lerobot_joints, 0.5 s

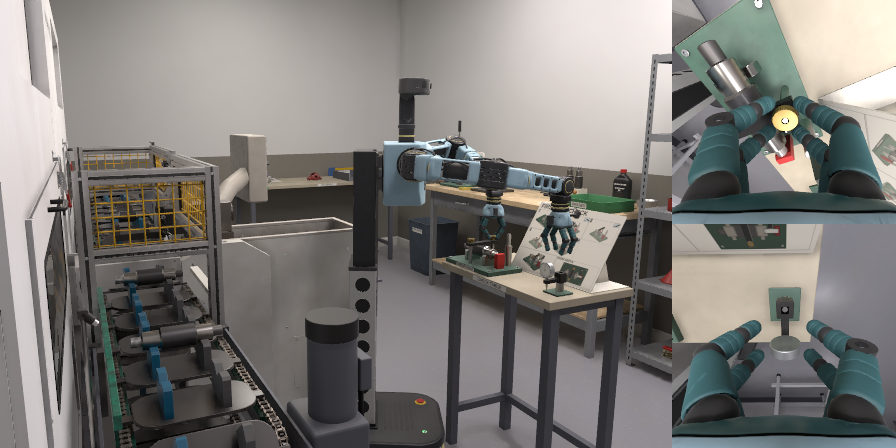R joints 87 37 -97 72 -90 78 -82, 577 -222 119, 3 2 -100, 47 -88 0, 46, tips 19 -31 131, 19 31 131, -19 31 131, -19 -31 131. L joints 104 44 -124 112 -90 64 67, 427 174 85, 0 0 -100, 100 3 0, 18, tips 19 17 131, 19 -17 131, -19 -17 131, -19 17 131. Torso joints 813. Base. Camera -55 -2251 568, -7 98 -18, 100 7 -1
{"right_j1.pos": 86.9, "right_j2.pos": 36.8, "right_j3.pos": -97.2, "right_j4.pos": 72.2, "right_j5.pos": -89.9, "right_j6.pos": 78.2, "right_j7.pos": -82.2, "right_grip.pos": 41, "right_thumb_x.pos": 18.6, "right_thumb_y.pos": -31.1, "right_thumb_z.pos": 131.3, "right_index_x.pos": 18.6, "right_index_y.pos": 31.2, "right_index_z.pos": 131.1, "right_middle_x.pos": -18.6, "right_middle_y.pos": 31.2, "right_middle_z.pos": 131.0, "right_ring_x.pos": -18.6, "right_ring_y.pos": -31.4, "right_ring_z.pos": 130.6, "left_j1.pos": 103.6, "left_j2.pos": 43.9, "left_j3.pos": -124.1, "left_j4.pos": 111.7, "left_j5.pos": -89.8, "left_j6.pos": 63.5, "left_j7.pos": 66.6, "left_grip.pos": 16, "left_thumb_x.pos": 18.6, "left_thumb_y.pos": 17.0, "left_thumb_z.pos": 131.0, "left_index_x.pos": 18.6, "left_index_y.pos": -16.9, "left_index_z.pos": 130.9, "left_middle_x.pos": -18.6, "left_middle_y.pos": -17.0, "left_middle_z.pos": 131.1, "left_ring_x.pos": -18.6, "left_ring_y.pos": 16.9, "left_ring_z.pos": 130.8, "t1.pos": 812.8, "forward.pos": 0.0, "left.pos": 0.0, "turn_left.pos": 0.0}

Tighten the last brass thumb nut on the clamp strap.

{"right_j1.pos": 86.9, "right_j2.pos": 36.9, "right_j3.pos": -97.2, "right_j4.pos": 72.2, "right_j5.pos": -89.8, "right_j6.pos": 78.3, "right_j7.pos": -82.2, "right_grip.pos": 41, "right_thumb_x.pos": 18.5, "right_thumb_y.pos": -31.2, "right_thumb_z.pos": 131.8, "right_index_x.pos": 18.6, "right_index_y.pos": 31.3, "right_index_z.pos": 131.1, "right_middle_x.pos": -18.6, "right_middle_y.pos": 31.3, "right_middle_z.pos": 131.0, "right_ring_x.pos": -18.6, "right_ring_y.pos": -31.7, "right_ring_z.pos": 130.6, "left_j1.pos": 104.2, "left_j2.pos": 43.6, "left_j3.pos": -124.7, "left_j4.pos": 111.7, "left_j5.pos": -89.4, "left_j6.pos": 63.1, "left_j7.pos": 140.6, "left_grip.pos": 16, "left_thumb_x.pos": 18.8, "left_thumb_y.pos": 16.9, "left_thumb_z.pos": 130.8, "left_index_x.pos": 18.6, "left_index_y.pos": -17.7, "left_index_z.pos": 131.0, "left_middle_x.pos": -18.6, "left_middle_y.pos": -16.9, "left_middle_z.pos": 131.1, "left_ring_x.pos": -18.6, "left_ring_y.pos": 16.8, "left_ring_z.pos": 130.9, "t1.pos": 812.2, "forward.pos": 0.0, "left.pos": 0.1, "turn_left.pos": 0.0}
